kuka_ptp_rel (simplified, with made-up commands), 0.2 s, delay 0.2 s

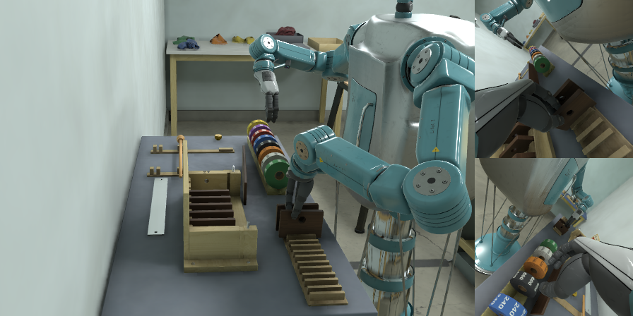R joints -8 65 18 120 105 -91 -65, 294 -343 174, 0 0 -100, -2 100 0, 40, tips 15 19 124, 24 74 125, 6 74 125. L joints 29 57 -51 134 65 -59 -31, 298 139 78, 13 0 -99, -2 100 0, 6, tips 15 -36 124, 24 -58 126, 6 -58 125. Torso joints 383. Base. Camera 531 1236 601, -8 -94 -34, -100 8 3

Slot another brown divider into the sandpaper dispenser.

R: PTP_REL {A1 0.08, A2 0.03, A3 -0.10, A4 -0.08, A5 0.01, A6 0.02, A7 -0.03}
R: GRIP(40.4)
L: PTP_REL {A1 5.69, A2 -1.21, A3 2.46, A4 1.92, A5 4.88, A6 -5.11, A7 3.74}
L: GRIP(0.0)
